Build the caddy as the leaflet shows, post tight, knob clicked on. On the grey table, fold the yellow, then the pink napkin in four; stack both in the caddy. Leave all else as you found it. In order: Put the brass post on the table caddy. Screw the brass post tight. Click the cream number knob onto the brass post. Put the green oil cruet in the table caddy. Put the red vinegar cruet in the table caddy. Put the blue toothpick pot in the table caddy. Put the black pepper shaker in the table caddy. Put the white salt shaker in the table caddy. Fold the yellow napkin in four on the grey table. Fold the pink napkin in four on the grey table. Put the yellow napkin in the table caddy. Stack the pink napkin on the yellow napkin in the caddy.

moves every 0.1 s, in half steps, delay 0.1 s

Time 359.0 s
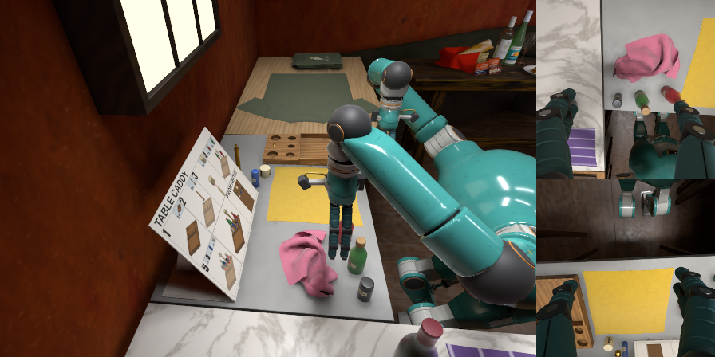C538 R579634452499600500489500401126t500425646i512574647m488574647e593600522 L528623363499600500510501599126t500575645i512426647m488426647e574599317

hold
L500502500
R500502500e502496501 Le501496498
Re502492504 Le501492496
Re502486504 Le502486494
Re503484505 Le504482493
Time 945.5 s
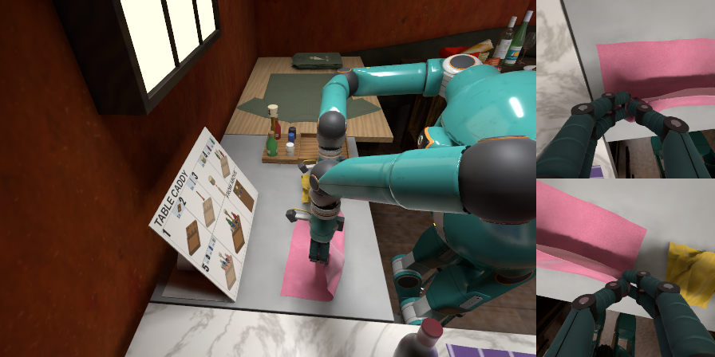C538 R534651420500600500481500598000t500497646i512504646m488504648e555594492 L523650366499600500532500595000t500510644i512497646m488498646e558553313

R525476495 L520474496
R501494496501500498500 L498492496
R470514492 L468512494
R447528491 L448528492
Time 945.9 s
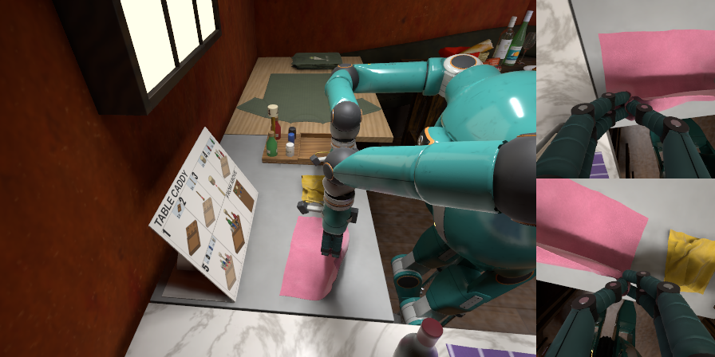C538 R540645419499600500480499598000t500497646i512504646m488504648e554591492 L527644365499600500532500595000t500510644i512497646m488498646e562551309

R440542493 L443544493
R443550496 L443554496500500500500
R446558498e500522482 L446560498e464534532
R448560502e502522483 L451560502e466534534
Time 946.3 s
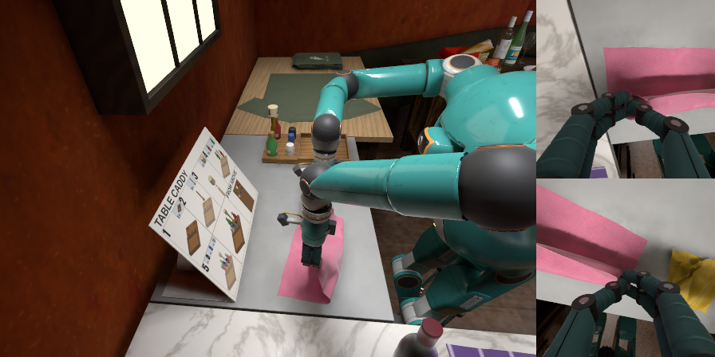C538 R528654418500600501481499598000t500497646i512504646m488504648e554595487 L516653364500600500532500595000t500510644i512497646m488498646e556557314

R459552507499500502500e502522489 L461552506
R472544510 L474546509
R480538514 L481540513
R484536518 L484538515
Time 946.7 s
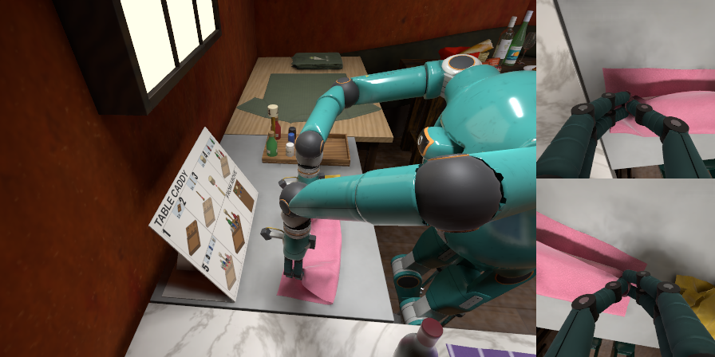C538 R519665419500600501480499598000t500497646i512504646m488504648e554600484 L507664365500600500532500595000t500510644i512497646m488498646e549564320

R486534519 L486536517
R487532518 L488532516
R492518509 L494520510
R497504503
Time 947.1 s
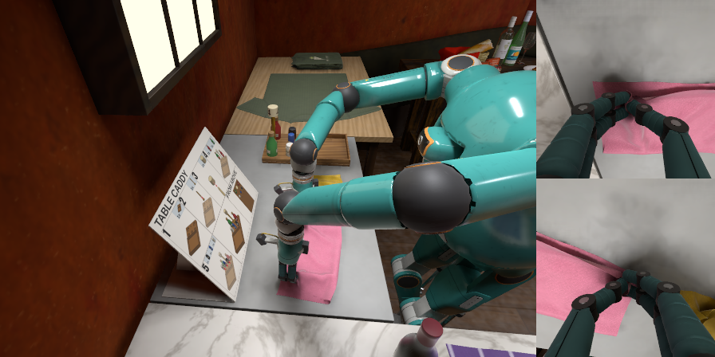C538 R515673423500600501480499598000t500497646i512504646m488504648e555604485 L504672368500600500532500595000t500510644i512497646m488498646e545570325

R500500500
hold
Rm500486493
Rt500509494i500494496m500492495 Lt500495497i500502498m500502498
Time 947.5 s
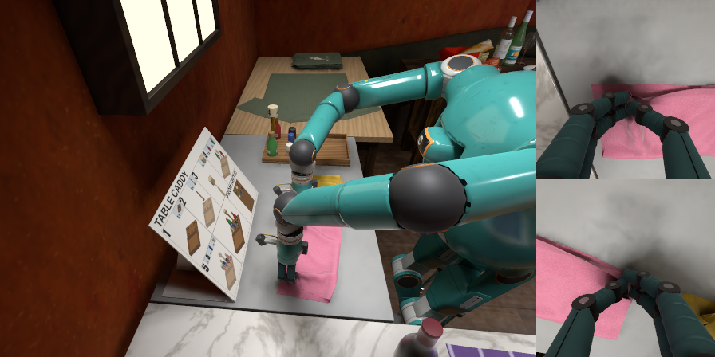C538 R515673423500600501480499598000t500497646i512504646m488504648e555604486 L504673369500600500532500595000t500510644i512497646m488498646e545570325

Rt500495498i500505499m500504498 Lt500507500i500489500m500488500
Rt500486500i500512500m500512499 Lt500516501i500480501m500479501
Rt500484501i500513501m500513500 Lt500517502i500479501m500478501
Ri500510501m500511500 Lt500511501i500487501m500486501
Rt500496500i500504500m500505500 Lt500504500
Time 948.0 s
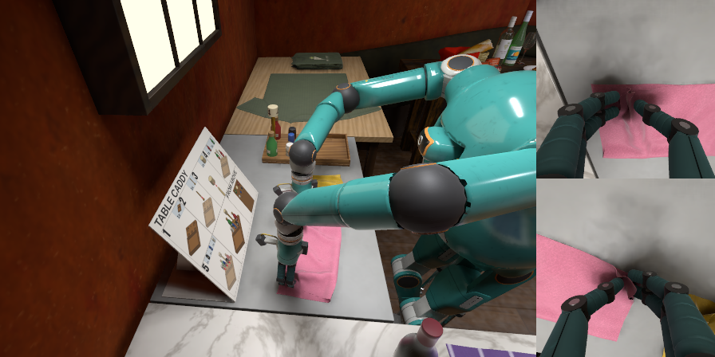C538 R515673423500600501480499598010t500486645i512513646m488513646e555604486 L504673369500600500532500595025t500522645i512481646m488481646e545570325

Ri500501500m500501500
hold
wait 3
R497496500
R483486504
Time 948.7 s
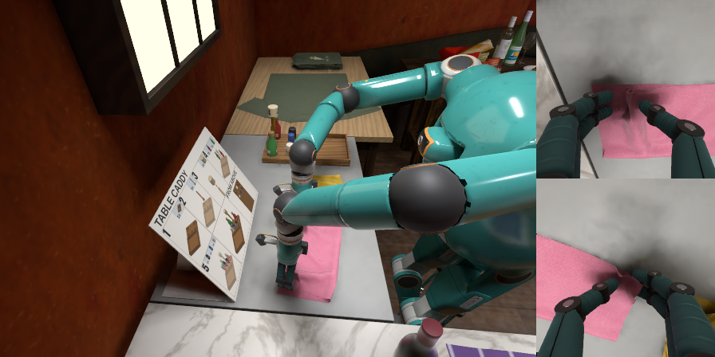C538 R515673423500600501480499598018t500482645i512517646m488517646e555604486 L504673369500600500532500595034t500526645i512475647m488475647e545570325

R471472506
R476446503
R490424502500496500500t500495500i500505500m500505500
R504436498500484500500t500487500i500513500m500513500e496460507
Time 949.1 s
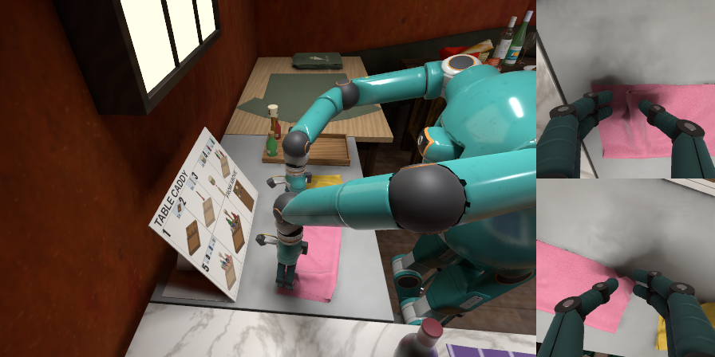C538 R510664424500600500480500598018t500482645i512517646m488517646e554601485 L504673369500600500532500595034t500526645i512475647m488475647e545570325

R514462493500472500500t500482500i500518500m500518500 L498498499
R516480490500464500500 L497490495
R519488490500462500500m500508500 L494476489
R519488490500462500500 L492450488
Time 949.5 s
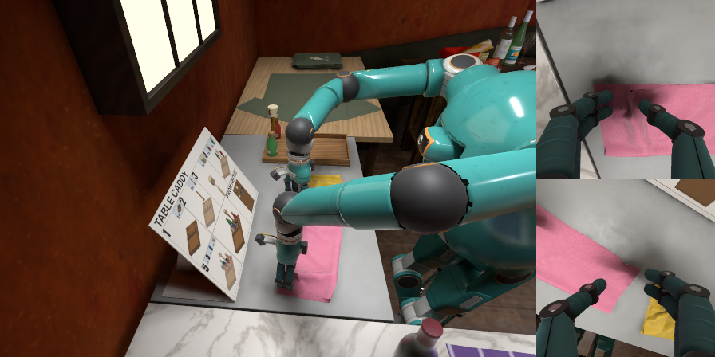C538 R513656423499600500460499591052t500464645i512534646m488534646e553595486 L504671368500600500532500595034t500526645i512475647m488475647e545570325

R519488490498462499500 L492428493500498500500t500505500i500495500m500496500
R518490489498462499500 L492414512500494500500t500511500i500489500m500489500e514452499
R518490489500462500500 L494416529501488498500m500490500
R519490490500460500500 L496446523
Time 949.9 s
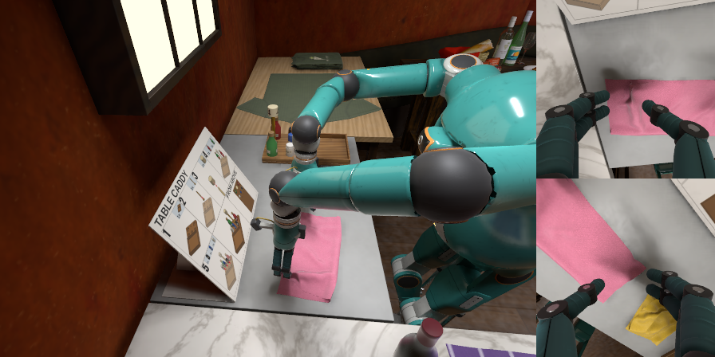C538 R517654420500600500435500576056t500463645i512536646m488535646e553594486 L502656368499600500529500596048t500533645i512469647m488468647e548562323

R519490490500460500500 L498478514498496499500i500497500
R519488490500462500500 L498474533498492499500
R518488489500462500500e498486499 L496452563500486500500
R519488490498462499500 L499452584500484500500
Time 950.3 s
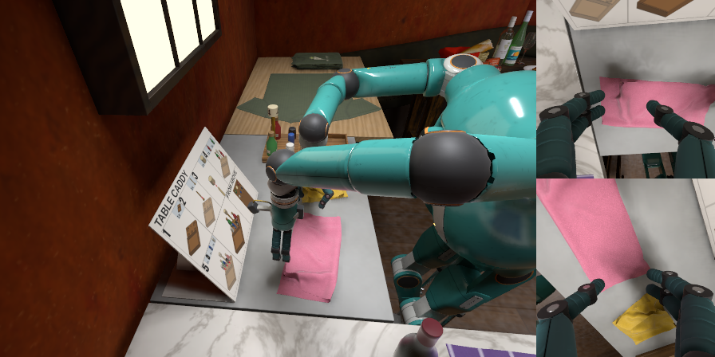C538 R521652418500600500416500554056t500463645i512536646m488535646e553593486 L501647375500600500522500597056t500537645i512465647m488464647e548558326

R519490490498462499500 L503466588500486500500
R519490490500462500500 L505480571500490500500
R519488490500462500500 L502486549500492500500
R518488489500462500500 L502492525
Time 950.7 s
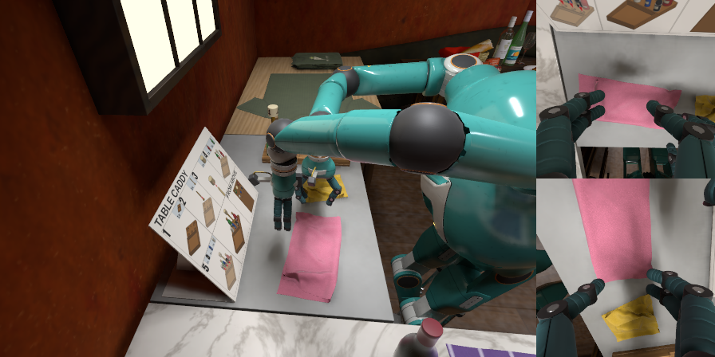C538 R526649416500600500404500528056t500463645i512536646m488535646e553591486 L502641392500600500513500599056t500537645i512464647m488464647e546555337

R518490489500462500500 L502498510
R518490489500462500500
R518488489500462500500
R516490488500462500500
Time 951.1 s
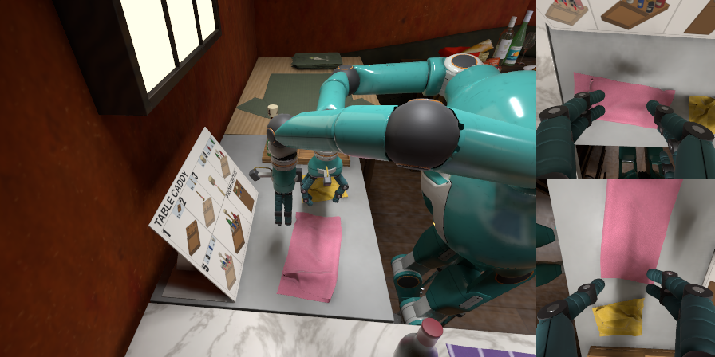C538 R530647413500600500400500495056t500463645i512536646m488535646e553589484 L502640394500600500512500599056t500537645i512464647m488464647e545555340

R516492485498462499500
R513492482498460499500e498490487
R510492479500460500500 Le502494504
R510494477500462500500
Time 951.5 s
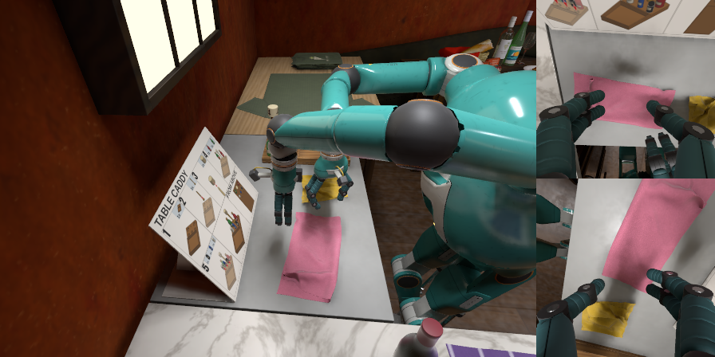C538 R532645410500600500405500470056t500463645i512536646m488535646e552588483 L502640394500600500512500599056t500537645i512464647m488464647e545555340

R508494475499462502500
R507494477499462502500
R507494477500462500500
R508494475500462500500
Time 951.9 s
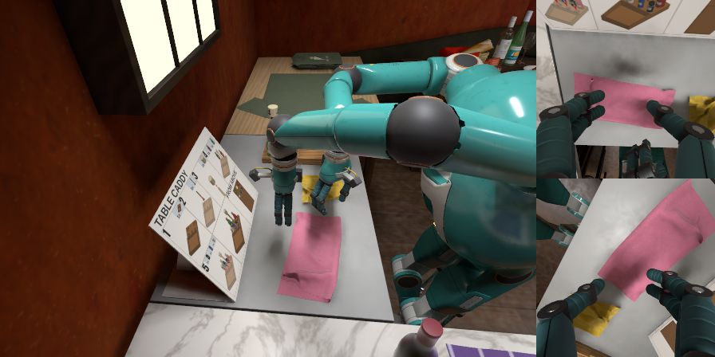C538 R534644405500600500417500444056t500463645i512536646m488535646e552587478 L502640394500600500512500599056t500537645i512464647m488464647e545554340

R508494475500462500500
R508494475500462500500
R505494476498462499500
R507494474498462499500
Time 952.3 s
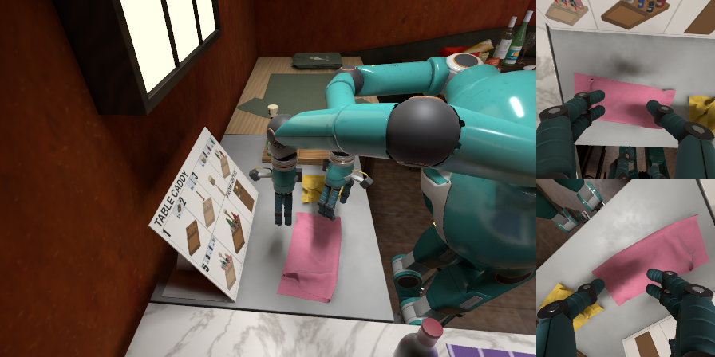C538 R536642399500600500440500420056t500463645i512536646m488535646e552586472 L502640394500600500512500599056t500537645i512464647m488464647e545554340

R508494475499462502500
R510496477499462502500
R507496477500462500500
R507494477500462500500
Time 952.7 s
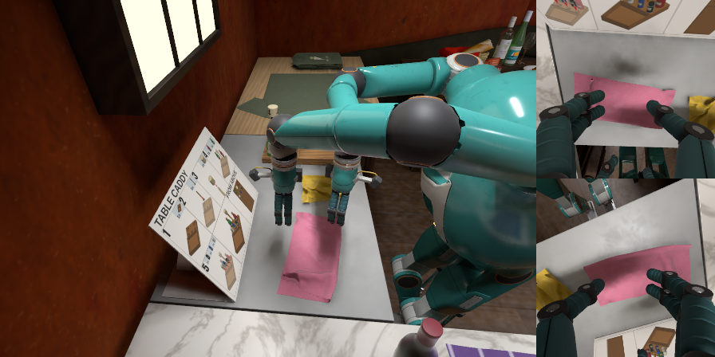C538 R538641394500600500462500408056t500463645i512536646m488535646e552586468 L502640394500600500512500599056t500537645i512464647m488464647e545554340

R507494477500464500500e501488480
R507496482500472500500
R505498488500480500500
R501498493
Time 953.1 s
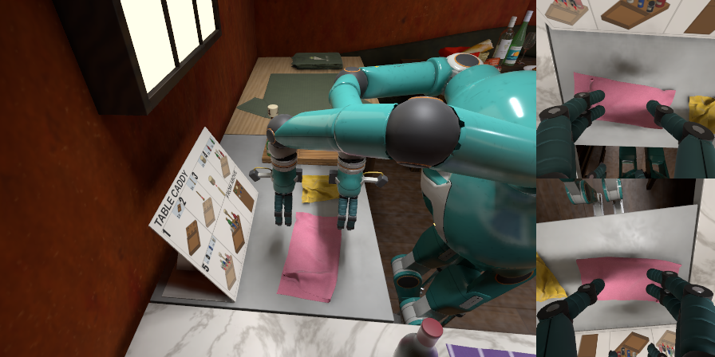C538 R539640390500600500485500401056t500463645i512536646m488535646e552584464 L502640394500600500512500599056t500537645i512464647m488464647e545554340

hold
R500500500
hold
R500504500 L501504498
R494522500499502504500 L506522500498502496500
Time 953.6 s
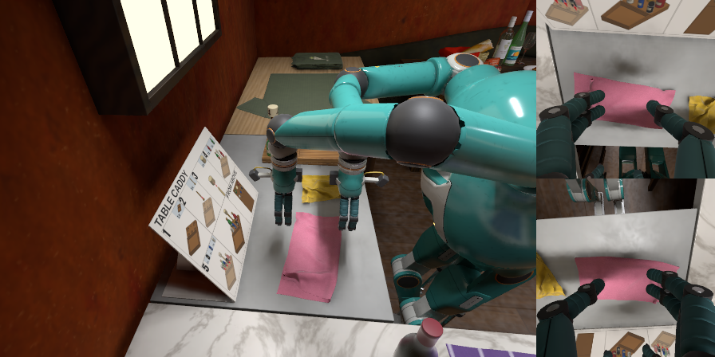C538 R539640389500600500487500401056t500463645i512536646m488535646e552584463 L502640394500600500512500599056t500537645i512464647m488464647e545554340

R490546499499506510500 L513546501498506490500
R483576501501510514500 L521576503496510486500
R479598500501512517500 L527596502496514483500
R477604499500512518500 L529604504496514483500
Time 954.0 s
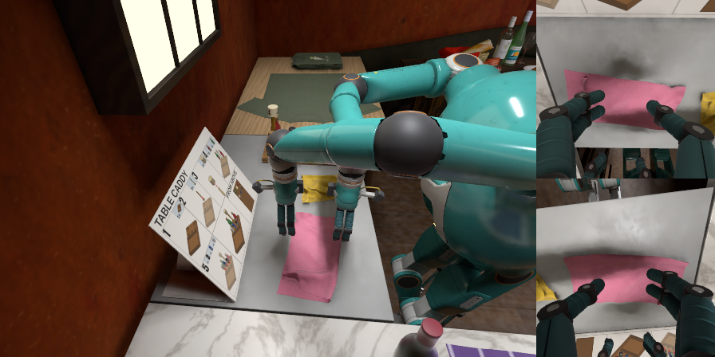C538 R536653389492600501482499402056t500463645i512536646m488535646e552589463 L506652394508600498517501598056t500537645i512464647m488464647e543560342

R480596499498510517500 L526596504496512486500e482560530
R490576499499506510500 L516576503497506492500e489546525
R497556500 L507556501e494534516
R498530499 L501530498500500500500
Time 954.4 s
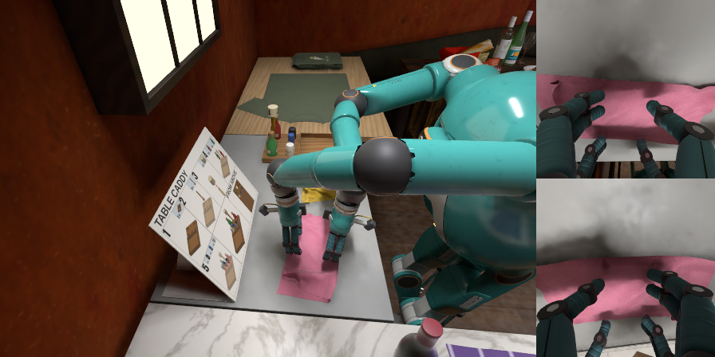C538 R532671389483599501477497403056t500463645i512536646m488536646e554599461 L510671394517598494524502597056t500537645i512464647m488464647e539573348

hold
hold
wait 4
L500498500
hold
